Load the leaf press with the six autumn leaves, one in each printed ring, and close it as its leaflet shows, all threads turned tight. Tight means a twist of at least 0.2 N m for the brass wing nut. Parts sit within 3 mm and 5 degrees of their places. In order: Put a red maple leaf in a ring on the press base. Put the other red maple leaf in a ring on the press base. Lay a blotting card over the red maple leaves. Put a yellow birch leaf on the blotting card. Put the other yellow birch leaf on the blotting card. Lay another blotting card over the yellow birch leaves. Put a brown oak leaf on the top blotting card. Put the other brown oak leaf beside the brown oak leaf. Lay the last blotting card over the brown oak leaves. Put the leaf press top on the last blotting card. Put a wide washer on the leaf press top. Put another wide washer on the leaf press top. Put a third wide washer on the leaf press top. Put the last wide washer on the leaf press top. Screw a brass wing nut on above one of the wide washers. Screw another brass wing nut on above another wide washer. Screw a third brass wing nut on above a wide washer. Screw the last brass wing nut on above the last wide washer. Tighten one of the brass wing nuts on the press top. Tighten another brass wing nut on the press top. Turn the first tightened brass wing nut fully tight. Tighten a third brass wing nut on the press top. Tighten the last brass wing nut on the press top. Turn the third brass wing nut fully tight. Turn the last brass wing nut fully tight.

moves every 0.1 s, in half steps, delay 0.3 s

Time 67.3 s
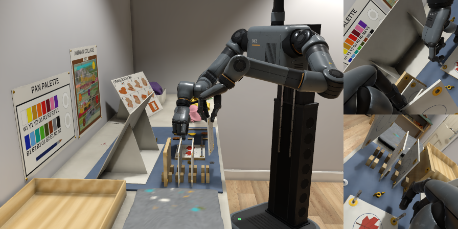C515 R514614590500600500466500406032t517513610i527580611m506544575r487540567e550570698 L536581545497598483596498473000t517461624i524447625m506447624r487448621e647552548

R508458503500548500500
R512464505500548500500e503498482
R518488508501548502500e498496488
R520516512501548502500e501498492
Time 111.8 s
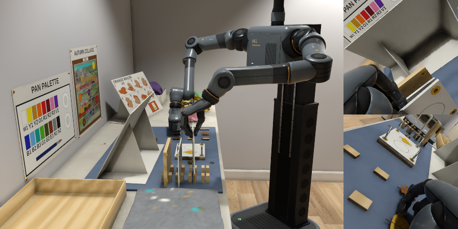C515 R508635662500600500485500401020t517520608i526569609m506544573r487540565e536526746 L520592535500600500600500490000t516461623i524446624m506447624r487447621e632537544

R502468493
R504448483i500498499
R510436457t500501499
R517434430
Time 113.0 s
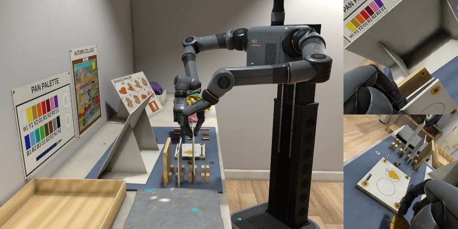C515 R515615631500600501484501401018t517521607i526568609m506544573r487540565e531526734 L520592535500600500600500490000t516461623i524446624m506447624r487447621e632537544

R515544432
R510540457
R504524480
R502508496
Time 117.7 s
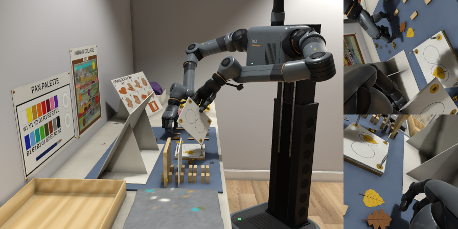C515 R501628648500600500455500410026t517517608i527576609m506544574r487540567e537536744 L532584585455561435555461426000t517460623i524445625m506447625r487449620e634536543

L515522524464536504500
L515524524464538504500
L513524521463536503500
L511526517463536503500
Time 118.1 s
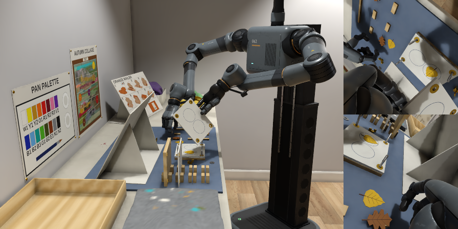C515 R501628648500600500455500410026t517517608i527576609m506544574r487540567e537536744 L534589591434540436533439428000t517460623i524445625m506447625r487449620e634537544

L510526512463536503500
L507528505463536503500
L504530499464536504500
L503532497466538503500
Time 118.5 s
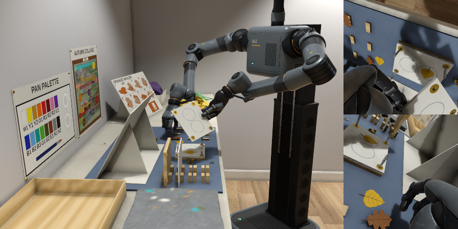C515 R501628648500600500455500410026t517517608i527576609m506544574r487540567e537536744 L536593595417522449517422440000t517460623i524445625m506447625r487449620e634539544

L503532495464538501500
L502530493463536503500
L502530496463536503500
L502532496463534503500
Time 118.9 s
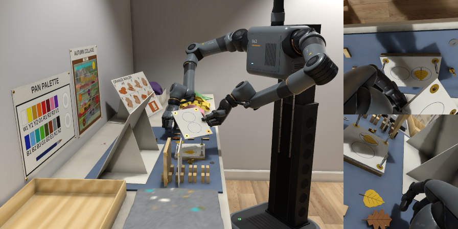C515 R501628648500600500455500410026t517517608i527576609m506544574r487540567e537536744 L537599596406509467506410458000t517460623i524445625m506447625r487449620e635538544

L500536494466532503500
L500544497472520501500
L500546500479506500500e478520511
L501530502487500500500
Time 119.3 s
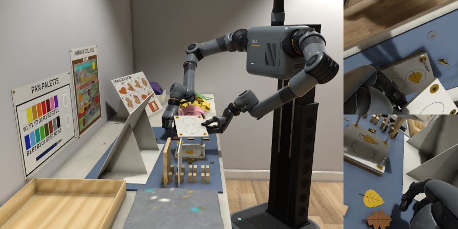C515 R501628648500600500455500410026t517517608i527576609m506544574r487540567e537536744 L537605596400501491500401484000t517460623i524445625m506447625r487449620e635537544

hold
hold
hold
R516498479500508500500t500499500i500501500 L516496481
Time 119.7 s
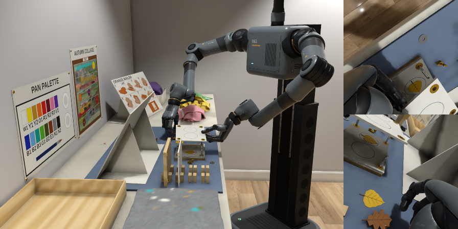C515 R501628648500600500455500410026t517517608i527576609m506544574r487540567e537536744 L537613596400500500500400500000t517460623i524445625m506447625r487449620e632541545

R527498458500516500500 L530494461
R532506454500518500500 L546492443t505467482i498522489r500504498
R529514460500516500500 L557490431
R517514477 L561488427
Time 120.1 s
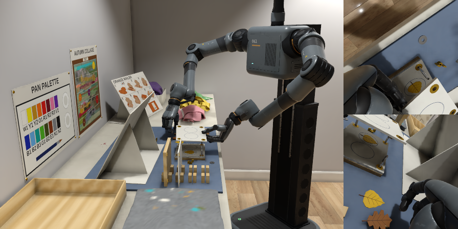C515 R503628645500600500452500412027t517517608i527576609m506544574r487540567e538539743 L539613593400500500500400501000t517460623i524445625m506447625r487449620e636539544

L561488427
R498500501 L558486429
L555488435
L544492447e544462502
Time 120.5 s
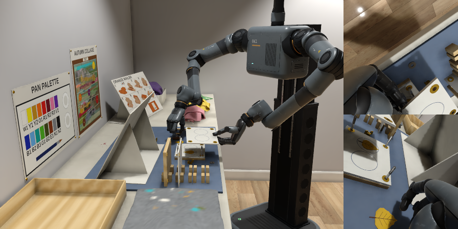C515 R508630638501600500444500417028t517516608i527576609m506544574r487540567e538546740 L549611581400500499500400500000t517460623i524445625m506447625r487449620e648532541

L530494461
L513496478
R500500500500502500500 L505500493
R500500500 L500500500
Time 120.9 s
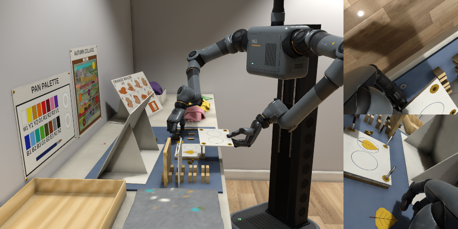C515 R508630638500600500444500417028t517516608i527576609m506544574r487540567e539545740 L562609566400500499500400500000t517460623i524445625m506447625r487449620e663522541

hold
hold
hold
hold
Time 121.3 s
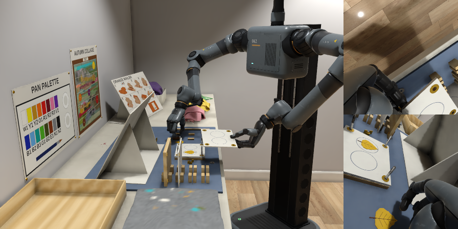C515 R508630638500600500444500417028t517516608i527576609m506544574r487540567e539546740 L563609565400500499500400500000t517460623i524445625m506447625r487449620e664521541

L498498501
hold
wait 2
R508518485501498502500
R517534470
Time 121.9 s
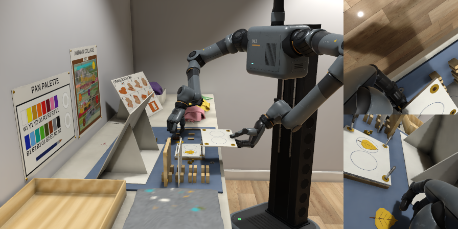C515 R508630638500600500444500417028t517516608i527576609m506544574r487540567e539546740 L563608565400500499500400500000t517460623i524445625m506447625r487449620e664521541

R515540474500498500500 Lt504468483r500503499
R507532486
R502518496
R503506500
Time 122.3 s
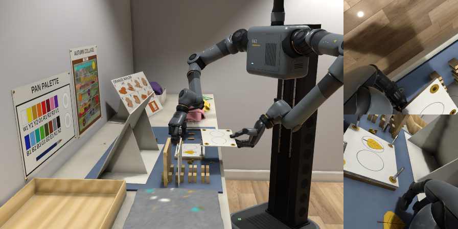C515 R510635634500600501445501417028t517516608i527576609m506544574r487540567e539551736 L563608565400500499500400500000t517460623i524445625m506447625r487449620e664521541

hold
R503506500
Rt501503500i500498501
Rt500505500i499496500
